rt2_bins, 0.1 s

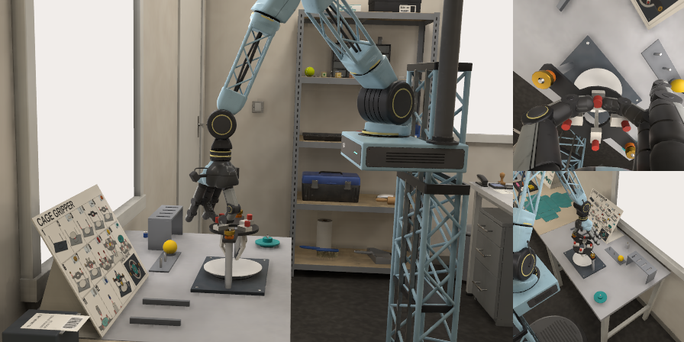R 572 237 170, 1 1 -100, 64 -77 0, 9, tips 0 -19 157, 30 101 174, 0 13 159, -30 101 174. Base. Camera 515 1873 574, -3 -99 -15, -100 2 3

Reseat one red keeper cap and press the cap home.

0 127 128 134 128 128 128 255 128 128 128 128 128 128 128 128 128 128 128 128 128 128 128
